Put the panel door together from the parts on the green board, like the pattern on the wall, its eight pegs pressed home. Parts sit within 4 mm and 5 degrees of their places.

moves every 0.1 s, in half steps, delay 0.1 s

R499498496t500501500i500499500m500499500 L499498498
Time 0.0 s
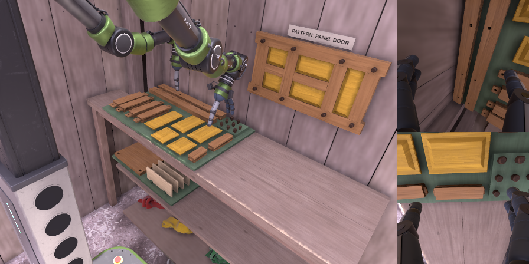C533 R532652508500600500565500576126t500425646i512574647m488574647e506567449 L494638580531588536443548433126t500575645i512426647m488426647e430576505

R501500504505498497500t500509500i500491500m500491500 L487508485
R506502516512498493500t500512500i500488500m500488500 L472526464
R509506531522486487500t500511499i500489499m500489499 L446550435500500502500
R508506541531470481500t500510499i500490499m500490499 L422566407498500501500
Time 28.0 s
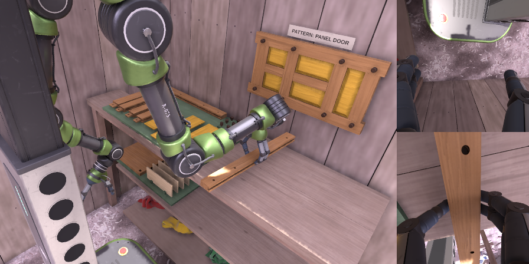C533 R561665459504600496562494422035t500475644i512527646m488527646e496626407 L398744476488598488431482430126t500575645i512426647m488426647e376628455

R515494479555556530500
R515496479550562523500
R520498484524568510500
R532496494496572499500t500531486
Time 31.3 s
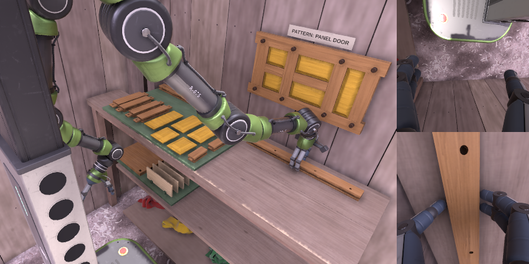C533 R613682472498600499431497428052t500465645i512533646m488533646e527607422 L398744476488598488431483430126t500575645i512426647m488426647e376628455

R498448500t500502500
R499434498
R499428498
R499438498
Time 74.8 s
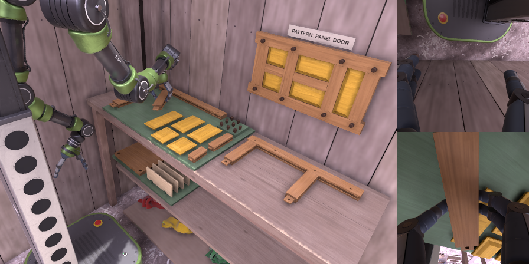C533 R466664571515599499598485488037t500473645i512527646m488527646e446613488 L353744519488598488431482430126t500575645i512426647m488426647e332628497

R626498446504434443500
R630500431508428449500
R630500414510426457500
R627500401512424466500
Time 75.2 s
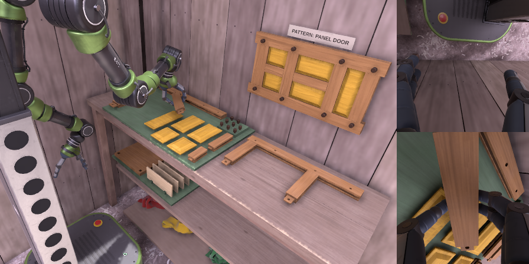C533 R486664564543590512587456521037t500473645i512527646m488527646e446617482 L353744519488598488431483430126t500575645i512426647m488426647e332628497

R625498394510424476500
R623498394508424485500
R622498396504424491500
R622498398503424495500
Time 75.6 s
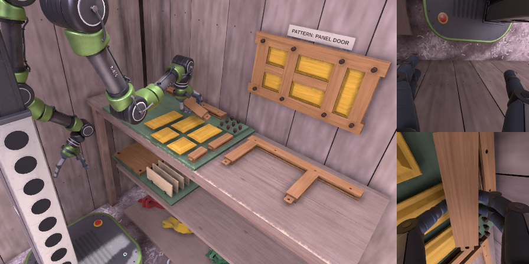C533 R507664549545581536564442550037t500473645i512527646m488527646e447624466 L353744519488598488431483430126t500575645i512426647m488426647e332628497

R624498398496422499500
R626496397488422505500
R623496394480422507500
R615496390473422508500
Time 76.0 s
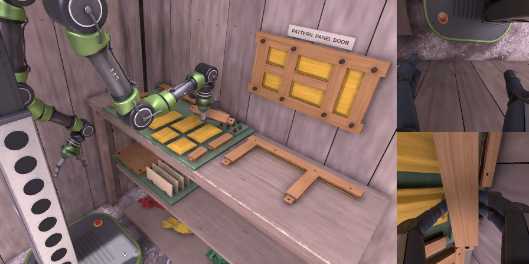C533 R527664533527581552538442572037t500473645i512527646m488527646e455623461 L353744519488598488431483430126t500575645i512426647m488426647e332628497

R601496383466422506500
R586494377458424502500
R567494378449430498500
R553494383442434494500
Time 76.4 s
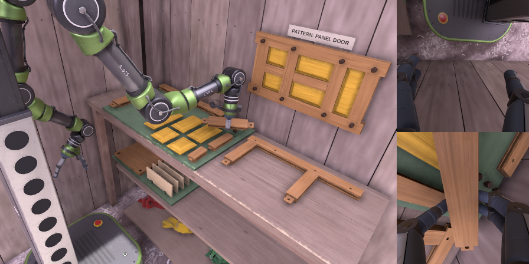C533 R544664515502590544504456590037t500473645i512527646m488527646e470617462 L353744519488598488431482430126t500575645i512426647m488426647e332628497

R543494389439438489500
R542496389440438483500
R544498377457432483500
R549500366474428488500
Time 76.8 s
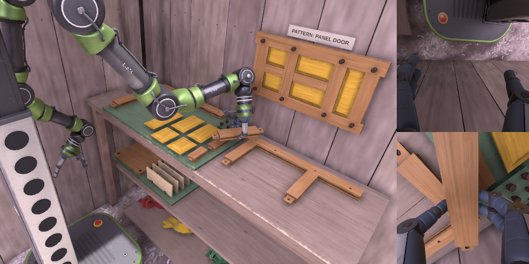C533 R552664496496599514470486594037t500473645i512527646m488527646e474614463 L353744519488598488431483430126t500575645i512426647m488426647e332628497

R552506362489430493500
R554518373497440497500
R550538397500456498500
R545554425500474498500
